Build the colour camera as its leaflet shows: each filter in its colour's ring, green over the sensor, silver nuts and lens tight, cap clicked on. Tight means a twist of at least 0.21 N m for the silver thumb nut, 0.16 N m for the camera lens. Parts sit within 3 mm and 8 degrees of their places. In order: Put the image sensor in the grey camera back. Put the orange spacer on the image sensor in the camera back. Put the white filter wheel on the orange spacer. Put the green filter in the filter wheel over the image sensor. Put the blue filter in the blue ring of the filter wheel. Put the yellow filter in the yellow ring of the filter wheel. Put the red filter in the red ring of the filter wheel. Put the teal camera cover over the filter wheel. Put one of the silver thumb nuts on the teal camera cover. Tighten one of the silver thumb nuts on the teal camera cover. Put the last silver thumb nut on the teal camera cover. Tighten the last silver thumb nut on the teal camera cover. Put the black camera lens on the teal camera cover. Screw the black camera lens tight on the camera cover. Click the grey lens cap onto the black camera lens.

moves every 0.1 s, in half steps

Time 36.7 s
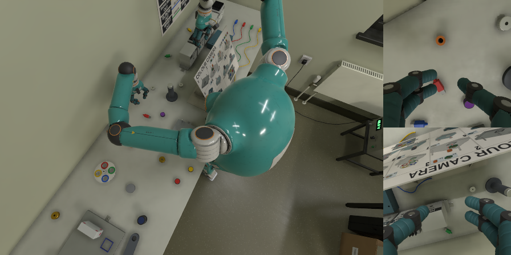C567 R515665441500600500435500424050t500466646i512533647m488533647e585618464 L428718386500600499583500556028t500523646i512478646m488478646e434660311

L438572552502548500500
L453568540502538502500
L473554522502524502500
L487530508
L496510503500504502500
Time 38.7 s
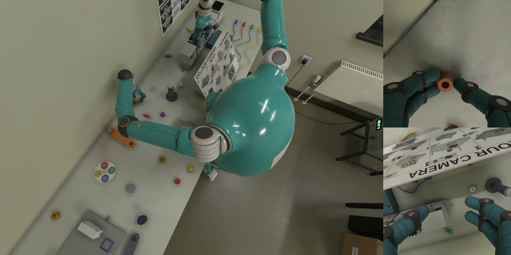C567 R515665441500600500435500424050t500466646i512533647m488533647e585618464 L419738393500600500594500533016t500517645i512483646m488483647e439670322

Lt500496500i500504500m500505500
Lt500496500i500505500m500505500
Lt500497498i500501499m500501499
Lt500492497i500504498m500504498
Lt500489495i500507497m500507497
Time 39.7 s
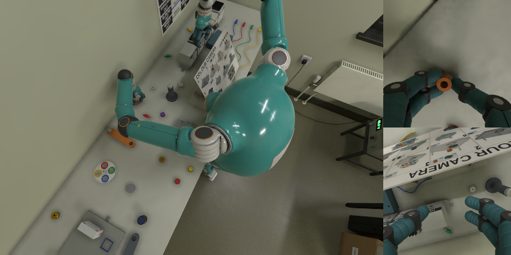C567 R515665441500600500435500424050t500466646i512533647m488533647e585618464 L419738393500600500594500533009t500513645i512485647m488488646e439670322

L502496500
L512474496500498500500
L525450491500496500500
L554440481500490500500
L583442469500482498500
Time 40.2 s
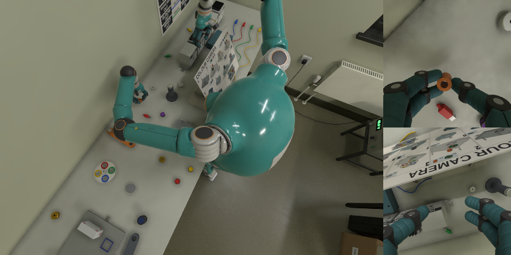C567 R515665441500600500435500424050t500466646i512533647m488533647e585618464 L428727390500600500592500539009t500513645i512485647m488488646e436666318

L596448463500478498500
L596454463500480500500
L581464471500484498500
L558476480498488498500
L531488488498494498500
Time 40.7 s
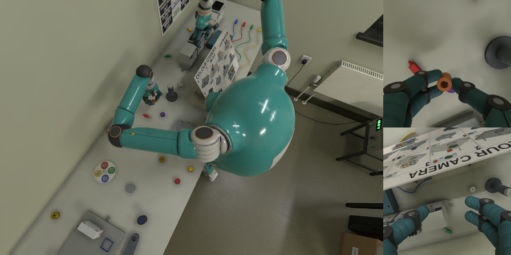C567 R515665441500600500435500424050t500466646i512533647m488533647e585618464 L449717383499600500585500552009t500513645i512485647m488488646e434662310

L510496497500498498500
hold
hold
B496502500
B487508500
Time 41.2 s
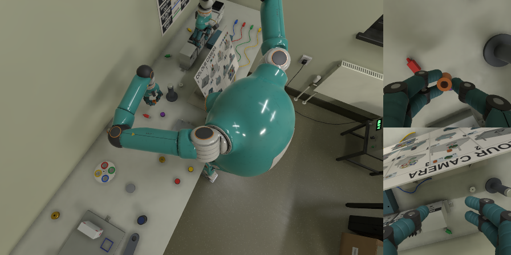C567 R515665441500600500435500424050t500466646i512533647m488533647e586618464 L450717382500600500585500553009t500513645i512485647m488488646e435662309

B474517500
B463524500
B456528499
Li500510496 B455529499
B460526500
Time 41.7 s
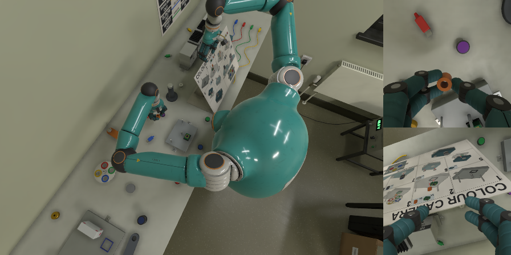C567 R524664415500600500435500424050t500466646i512533647m488533647e593618441 L458717356500600500585500552009t500513645i512485647m488488646e441662287

B469520500
B481512500
hold
hold
L520500499498496500500 B500500500
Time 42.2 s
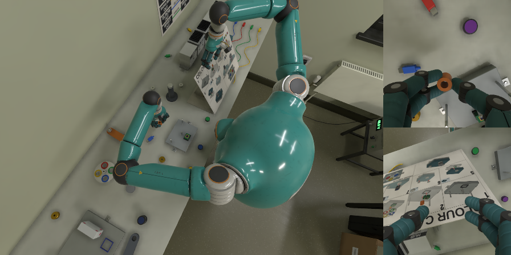C567 R526665408500600500435500424050t500466646i512533647m488533647e596618431 L461717349500600500585500553009t500513645i512485647m488488646e445662276

L548494484500490500500
L573490470500486500500
L583490469498482500500
L587494474498482498500
L585498475498482498500
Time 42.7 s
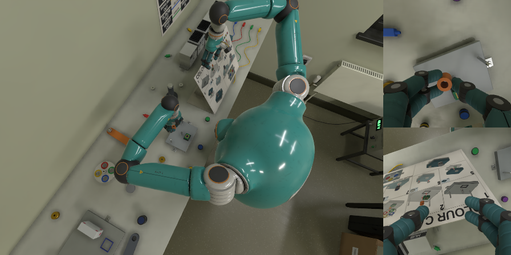C567 R526665408500600500435500424050t500466646i512533647m488533647e596618430 L482715342500600500576500565009t500513645i512485647m488488646e445663277

L568504477500486500500
L542510484500492500500
L521510493
hold
hold
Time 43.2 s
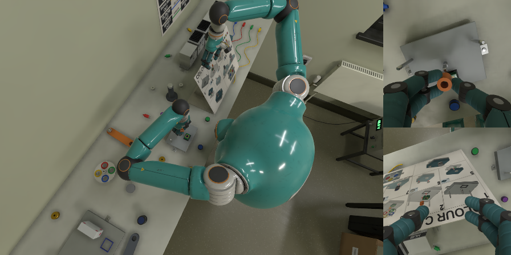C567 R526665408500600500435500424050t500466646i512533647m488533647e596618430 L490717339500600499573500569009t500513645i512485647m488488646e446666280

Lt500491497i500511496m500505499
L498500500
L496504503498500502500
L495510505497500504500
L495512507
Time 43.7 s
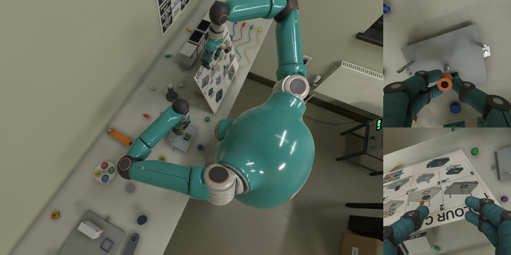C567 R526665407500600500435500424050t500466646i512533647m488533647e596618430 L489718340498600498572503569009t500513645i512486646m488488647e446666281

L497514504498500502500
L498514500
L500510500
L500506500
hold
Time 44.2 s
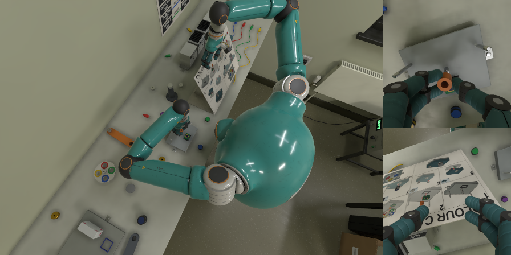C567 R526665407500600500435500424050t500466646i512533647m488533647e596618430 L489721340497600497572504569009t500513645i512486646m488488647e447668282

L500500500
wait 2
L502502500
L502504500
L502504500
L500506500
L500508500
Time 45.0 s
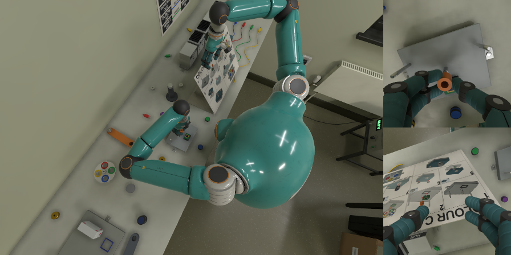C567 R526665407500600500435500424050t500466646i512533647m488533647e596618430 L489722340497600497572504569009t500513645i512486646m488488647e447668282

L500510500
L500510500
L500512500
L500512500
L500510500
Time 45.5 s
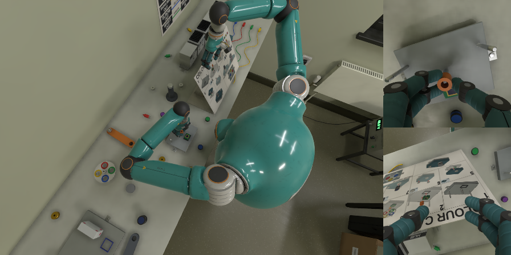C567 R526665407500600500435500424050t500466646i512533647m488533647e596618430 L489725340497600497572504569009t500513645i512486646m488488647e447670281

L500510502
L500510502
L500510500
L500510500
L500512500
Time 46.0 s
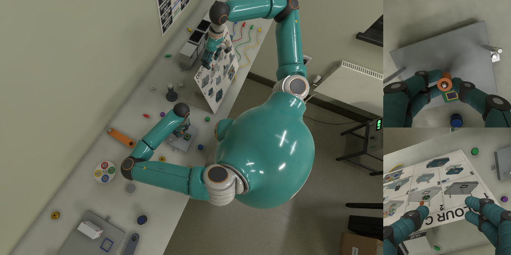C567 R526665407500600500435500424050t500466646i512533647m488533647e596618430 L489727340497600497572504569009t500513645i512486647m488488647e448671281

L500512500
L500514500
L500494500
hold
hold
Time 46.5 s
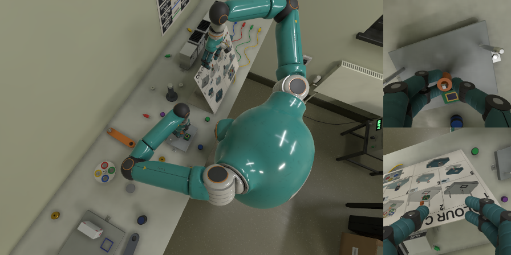C567 R526664407500600500435500424050t500466646i512533647m488533647e596618430 L489728340497600498572504569009t500513645i512486646m488488647e448672281

hold
hold
hold
L500488500
L500472500
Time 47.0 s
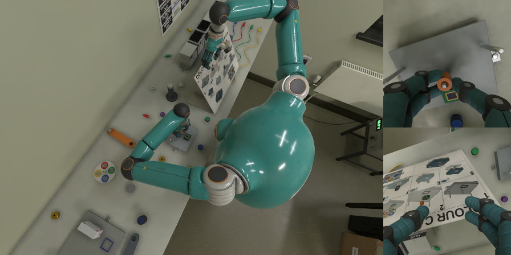C567 R526665407500600500435500424050t500466646i512533647m488533647e596618430 L489727340497600498572504569009t500513645i512486646m488488647e447671281

L500460500
L500456500
L504464497
L505476495
hold
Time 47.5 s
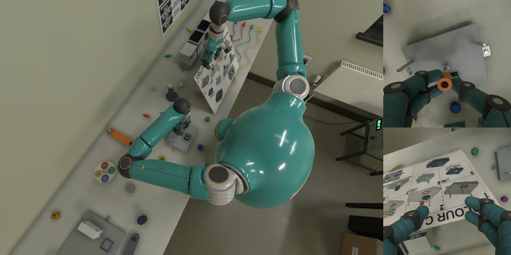C567 R526665407500600500435500424050t500466646i512533647m488533647e596618430 L490717339497600498572504569009t500513645i512486646m488488647e447666282

L502498498
hold
L500500500
hold
L498506502
L495510505500500498500
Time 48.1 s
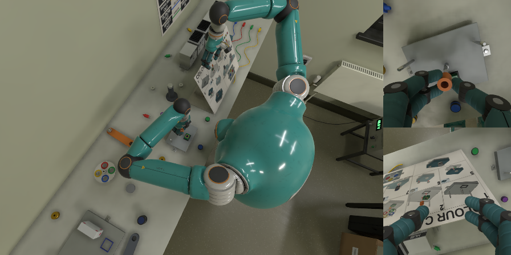C567 R526665407500600500435500424050t500466646i512533647m488533647e596618430 L490718339498600497572503569009t500513645i512486646m488488647e447666282

L495512505
L496512503
L500512500
L500510500
hold
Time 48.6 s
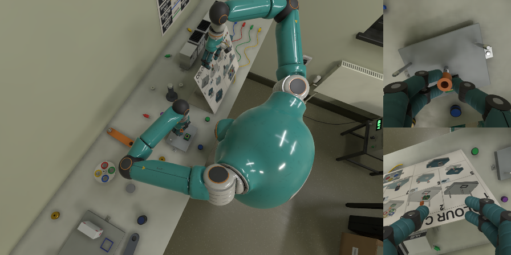C567 R526665407500600500435500424050t500466646i512533647m488533647e596618430 L489721340498600497572503569009t500513645i512486646m488488647e447668281

L500502500
hold
L500500500
hold
L500502500
L500504500
L500506500
L500506500
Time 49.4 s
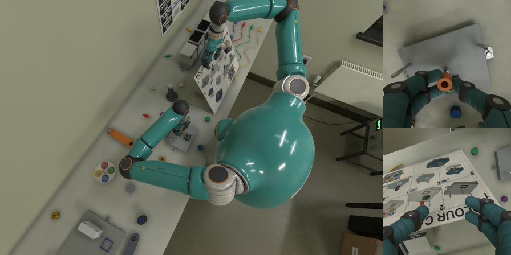C567 R526665407500600500435500424050t500466646i512533647m488533647e596618430 L489721340498600497572503569009t500513645i512486646m488488647e447668281

L500508500
L500510500
L500510500
L500510500
L500510500
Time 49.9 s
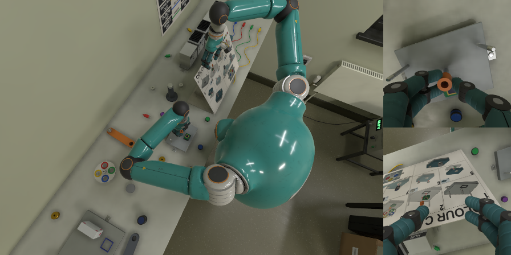C567 R526665407500600500435500424050t500466646i512533647m488533647e596618430 L489724340498600497572503569009t500513645i512486646m488488647e447670281

L500510500
L500510500
L500510500
L500510500
L500512500
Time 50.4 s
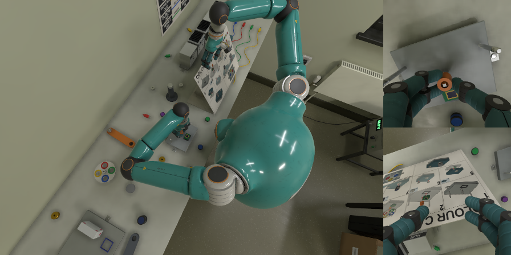C567 R526665407500600500435500424050t500466646i512533647m488533647e596618430 L489727340498600497572503569009t500513645i512486646m488488647e447671281

L500512500
L500510500
L500512500
L500510500
L500510500
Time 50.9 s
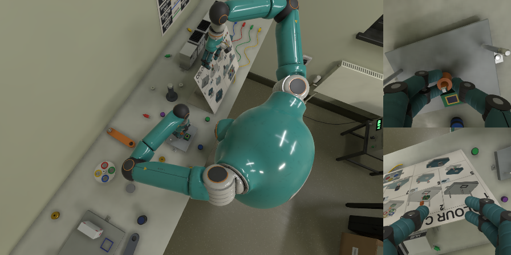C567 R526665407500600500435500424050t500466646i512533647m488533647e596618430 L489730340498600497572503569009t500513645i512486646m488488647e448673280

L500510502
L500508502
L500506500
hold
hold
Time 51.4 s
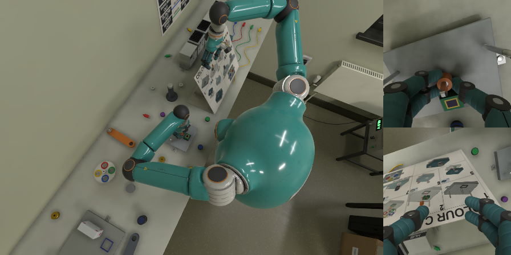C567 R526665407500600500435500424050t500466646i512533647m488533647e596618430 L489732340498600497572503569009t500513645i512486646m488488647e448674280

hold
Lt500496499i500506498m500503499
L500498500t500499500i500501500m500501500
Lt500501500i500498500m500498500
Lt500502500i500497500m500497500
Lt500504500i500496500m500496500
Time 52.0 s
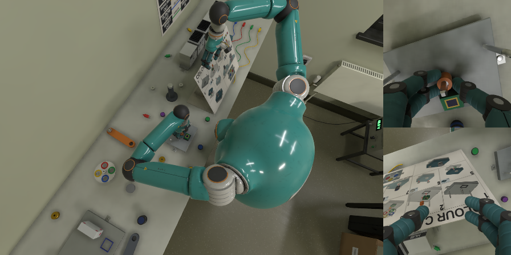C567 R526665407500600500435500424050t500466646i512533647m488533647e596618430 L489732340498600497572503569013t500515646i512483647m488486647e448674280

Lt500505500i500496500m500494500
hold
Li500500499m500497500
Li500501500m500499500
Li500501500
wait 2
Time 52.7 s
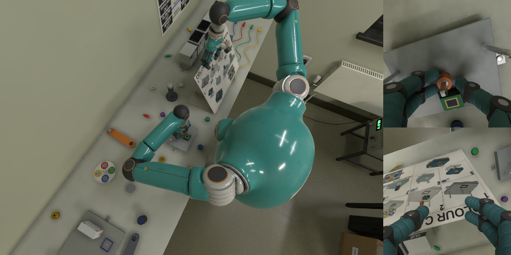C567 R526665407500600500435500424050t500466646i512533647m488533647e596618430 L489732340498600497572503569022t500520646i512481647m488481647e448674280

L500490500
L500476500
L496452499
L487432494502500498500
L463418481
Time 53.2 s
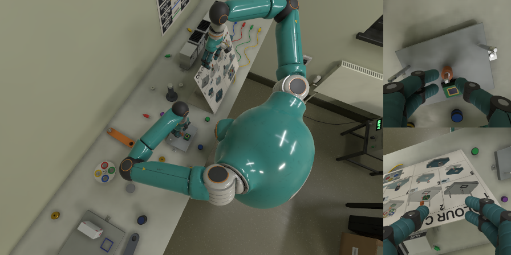C567 R526665407500600500435500424050t500466646i512533647m488533647e596618430 L488722339499600498572502569022t500520646i512481647m488481647e446668279

L437416468t500502500i500499500m500499500
L416436457
L398464449
L390486444i500499500
L387496442500500500500
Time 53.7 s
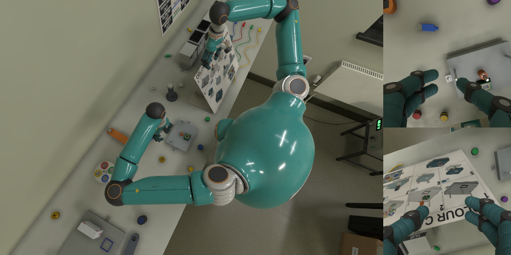C567 R526665407500600500435500424050t500466646i512533647m488533647e596618430 L464707327499600498572502569024t500522646i512480647m488480647e444656257

L387500442502500500500
L387502442
L387502442
L387500442500500500500
L387500442
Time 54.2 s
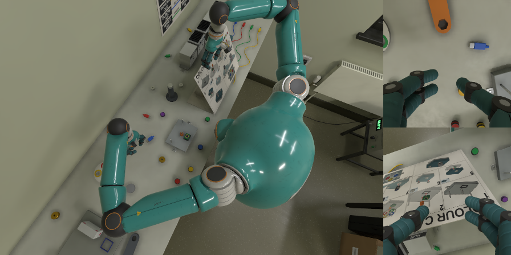C567 R526665407500600500435500424050t500466646i512533647m488533647e596618430 L433707310500600499572500569025t500522646i512479647m488480647e448650238

L387502442
L387504442
L390506444502500502500
L394522445e495506511
L400544449
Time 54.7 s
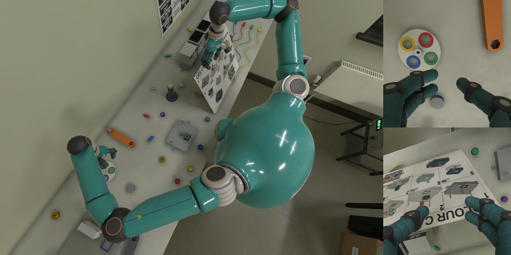C567 R526664407500600500435500424050t500466646i512533647m488533647e596618430 L402709294501600500572499569025t500522646i512479647m488480647e448650236

L420574462
L446600475
L470592486
L489570495
L498538500
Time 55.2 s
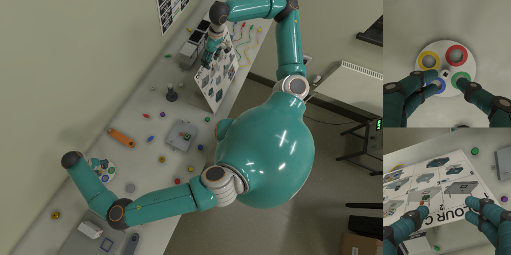C567 R526665407500600500435500424050t500466646i512533647m488533647e596618430 L388730287501600500572499569025t500522646i512479647m488480647e447661242

L500512502
L500502502500500500500
hold
hold
L502512502
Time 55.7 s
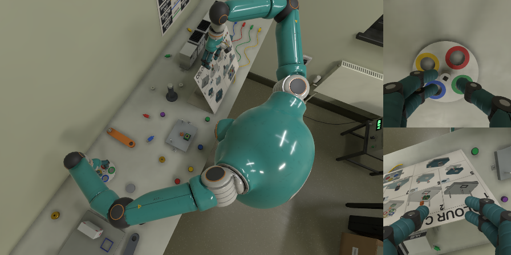C567 R526665407500600500435500424050t500466646i512533647m488533647e596618430 L388732287500600500572500569025t500522646i512479647m488480647e447662243

L502522500
L502522500
L500516500
hold
L500504502
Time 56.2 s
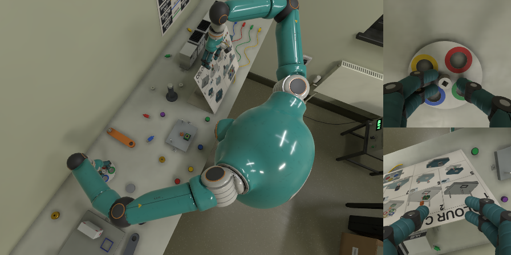C567 R526664407500600500435500424050t500466646i512533647m488533647e596618430 L389736287500600500572500569025t500522646i512480647m488480647e447664243

Lt500495500i500504500m500505500
Lt500494500i500505500
Lt500494500i500505500m500506500
Lt500494500i500505500m500506500
L500504498500502500500t500494500i500505500m500501500
